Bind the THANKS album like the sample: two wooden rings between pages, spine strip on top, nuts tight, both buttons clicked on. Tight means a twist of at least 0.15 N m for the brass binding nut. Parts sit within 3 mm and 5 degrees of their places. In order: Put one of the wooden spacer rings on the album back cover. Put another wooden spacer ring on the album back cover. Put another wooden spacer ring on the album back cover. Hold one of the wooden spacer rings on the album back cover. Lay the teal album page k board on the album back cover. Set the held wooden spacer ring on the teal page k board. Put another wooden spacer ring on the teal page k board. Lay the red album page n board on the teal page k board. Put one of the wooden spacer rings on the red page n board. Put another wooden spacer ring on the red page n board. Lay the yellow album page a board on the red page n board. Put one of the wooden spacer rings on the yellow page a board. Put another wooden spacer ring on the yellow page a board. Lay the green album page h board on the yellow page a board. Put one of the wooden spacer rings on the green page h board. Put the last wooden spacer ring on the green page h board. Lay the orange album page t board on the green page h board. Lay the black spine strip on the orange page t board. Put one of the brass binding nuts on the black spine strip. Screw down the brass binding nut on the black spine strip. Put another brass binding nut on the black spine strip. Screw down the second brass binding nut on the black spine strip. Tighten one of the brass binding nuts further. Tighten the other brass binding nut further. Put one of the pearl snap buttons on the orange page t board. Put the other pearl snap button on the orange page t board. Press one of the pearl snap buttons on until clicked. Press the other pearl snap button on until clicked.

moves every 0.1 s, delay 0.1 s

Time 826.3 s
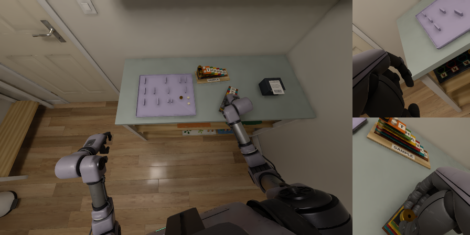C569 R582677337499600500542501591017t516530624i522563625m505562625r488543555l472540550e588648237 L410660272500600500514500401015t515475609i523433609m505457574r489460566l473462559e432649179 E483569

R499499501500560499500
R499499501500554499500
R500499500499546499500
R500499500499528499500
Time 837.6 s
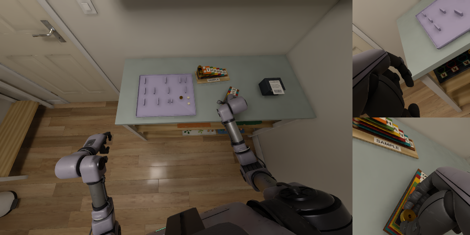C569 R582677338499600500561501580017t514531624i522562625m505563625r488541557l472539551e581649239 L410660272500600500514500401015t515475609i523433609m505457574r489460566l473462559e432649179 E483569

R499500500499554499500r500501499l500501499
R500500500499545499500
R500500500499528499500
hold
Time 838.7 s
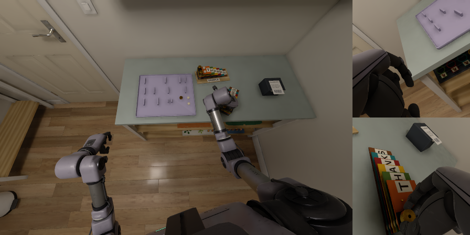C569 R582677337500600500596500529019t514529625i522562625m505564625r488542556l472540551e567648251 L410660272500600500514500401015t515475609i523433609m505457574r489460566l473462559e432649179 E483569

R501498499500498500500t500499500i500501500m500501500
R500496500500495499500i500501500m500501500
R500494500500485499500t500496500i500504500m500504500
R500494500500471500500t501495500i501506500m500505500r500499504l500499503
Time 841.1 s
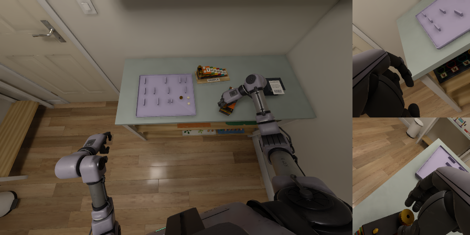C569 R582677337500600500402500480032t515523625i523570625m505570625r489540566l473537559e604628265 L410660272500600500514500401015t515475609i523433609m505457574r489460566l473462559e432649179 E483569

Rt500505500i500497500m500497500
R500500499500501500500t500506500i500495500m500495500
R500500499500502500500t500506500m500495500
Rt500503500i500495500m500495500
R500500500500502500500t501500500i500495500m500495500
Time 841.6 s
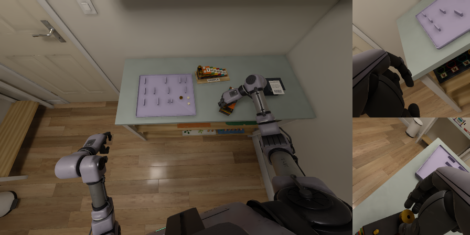C569 R582677337500600500402500481022t514528625i522565625m505565625r489540566l473537559e605628265 L410660272500600500514500401015t515475609i523433609m505457574r489460566l473462559e432649179 E483569

R500500500500504500500t501504499i500499500m500499500
R500500500500515500500t501510498i500498499m500499499r500500498l500501499
R501500501500528500500t501513496i500497498m500498498r500500497l500500497
R500500500500543500500i500495498m500497498
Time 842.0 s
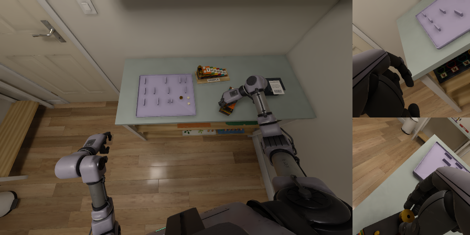C569 R582677337500600500400500495018t514530624i522564625m505563625r489540565l473538559e609628260 L410660272500600500514500401015t515475609i523433609m505457574r489460566l473462559e432649179 E483569

R500500501500553500500t502510497i499493498m500496498r500500497l500500498
R499500501501558500500t502510497i499492498m500495498r500500497l500500498
R499500501501560501500l500500498
R498500500501559501500r500500497l500500498
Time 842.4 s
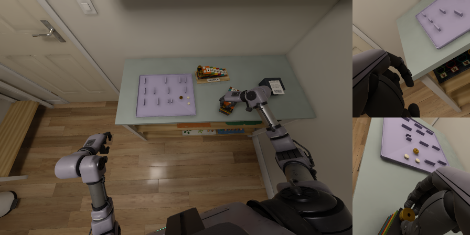C569 R582677337501600499422501563017t514531624i522564625m505562624r489540561l473537555e618628243 L410660272500600500514500401015t515475609i523433609m505457574r489460566l473462559e432649179 E483569

R498500501501559500500
R499500501501560499500t503511497m500496499r500501497l500501498
R499499501501559499500
R500499501501560499500
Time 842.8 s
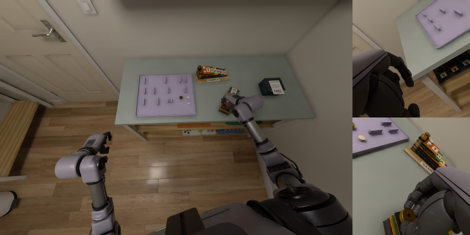C569 R582677337499600499492501600017t514531624i522563625m505561624r488541558l473538553e602642235 L410660272500600500514500401015t515475609i523433609m505457574r489460566l473462559e432649179 E483569

R500500501501561499500r500501499l500501499
R499500501500559499500
R499499501499558499500
R499499500499553499500m500497499r500501499l500501499
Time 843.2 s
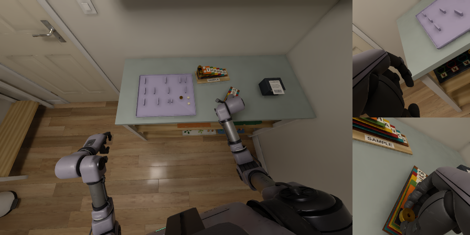C569 R582677338499600500568501573017t514531624i522563625m505561624r488542556l473539552e575649242 L410660272500600500514500401015t515475609i523433609m505457574r489460566l473462559e432649179 E483569

R500499500500545498500
R500499500500527498500
R500499500499512499500t502509498i500494498m500498499
R500500500t502508498
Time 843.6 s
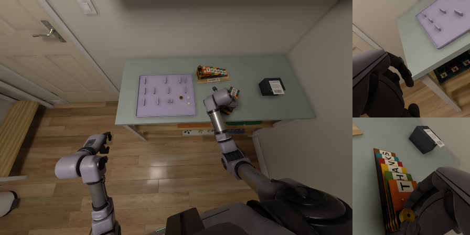C569 R582677338500600501596500529017t514531624i522564625m505561625r488543556l472540551e566648251 L410660272500600500514500401015t515475609i523433609m505457574r489460566l473462559e432649179 E483569

Ri500495498
Rt502506499i500496499m500499500
Rt501502500i500499500
R501499501500499500500t500499500i500500501m500501500
Ri500501500
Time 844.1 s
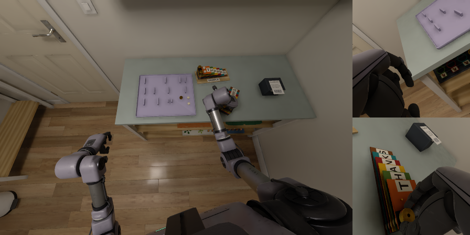C569 R582677338500600500596500529019t514529624i522564625m505562625r488543555l472540551e566648251 L410660272500600500514500401015t515475609i523433609m505457574r489460566l473462559e432649179 E483569

R501499501500499500500m500501500
R500497500500498500500t500500499i500502500m500502500
R500496500500495500500t500498500i500503500m500503500
R500494500500485500500t500496500i500504500m500504500
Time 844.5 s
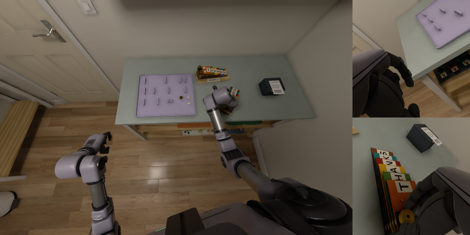C569 R582676338500600500595500532022t514528624i522566625m505564625r488543555l472540551e567648251 L410660272500600500514500401015t515475609i523433609m505457574r489460566l473462559e432649179 E483569

R500494500500472500500m500504500r500499502l500499501
R501496499500457500500t501497500m500504500r500499505l500499504
R501499499500446500500i500501500r500498507l501498505
R501500499500442500500r500498506l500498505
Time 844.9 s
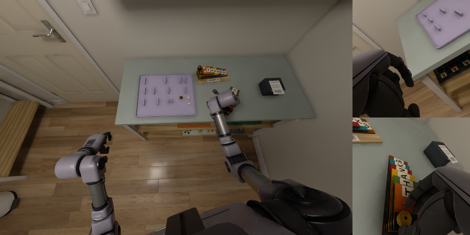C569 R582674338500600499572500569030t514524624i522569625m505568625r488542559l473539554e579649241 L410660272500600500514500401015t515475609i523433609m505457574r489460566l473462559e432649179 E483569

R500499499500440501500r500499505l500499504
R499499499500441501500l500500503
R499499499500441501500r500500502
R500500499500441502500l500500501
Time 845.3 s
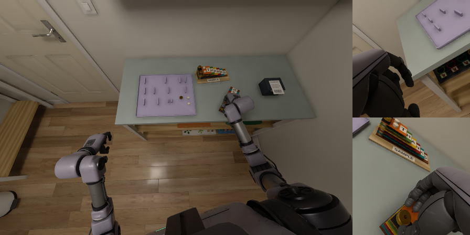C569 R582674337502600499497501600031t515524624i522569625m505569625r489540565l473538559e607639236 L410660272500600500514500401015t515475609i523433609m505457574r489460566l473462559e431649179 E483569

R500499500500441502500r500500501
R501499500500440502500
R501499501500442501500
R500499501499441501500
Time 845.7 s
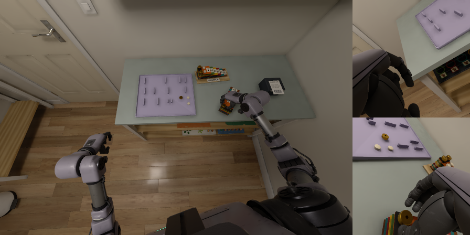C569 R582675337502600500418501557031t515524624i522569625m505569625r489540566l473538559e620626246 L410660272500600500514500401015t515475609i523433609m505457574r489460566l473462559e432649179 E483569

R499499500499443502500
R499500500499450502500
R499502500499460501500
R499505500499475500500
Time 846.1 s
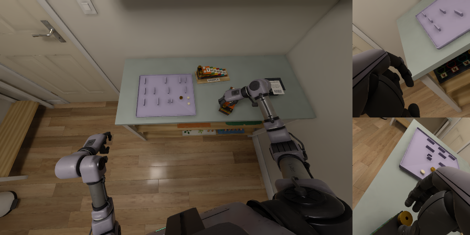C569 R582675337500600501400500496031t515524624i522569625m505569625r489540566l473538559e608627262 L410660272500600500514500401015t515475609i523433609m505457574r489460566l473462559e432649179 E483569

R499507499499488500500
R500506499
R501503500
hold
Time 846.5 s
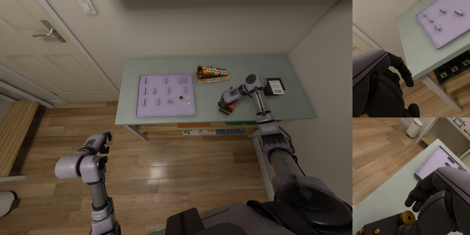C569 R582677337500600500402500480031t515524624i522569625m505569625r489540566l473538559e604628266 L410660272500600500514500401015t515475609i523433609m505457574r489460566l473462559e432649179 E483569

hold
Rt500501500i500499500
R499500501500501500500t500504500i500496500m500496500
Rt500508500m500492500
R500500501500502500500t500504500i500496500m500496500
